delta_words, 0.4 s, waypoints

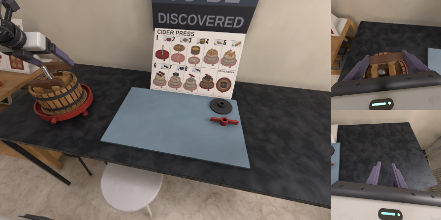R 543 296 201, 33 74 58, 87 0 -50, 34. L -442 286 540, -6 78 63, 99 0 10, 109. Base. Head 12 46. Camera 495, 0 72 70, 100 0 0

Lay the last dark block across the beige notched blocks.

R right 0 L left 17 down 10 near 10 tipaway 0 close 10 B500500500 E499500
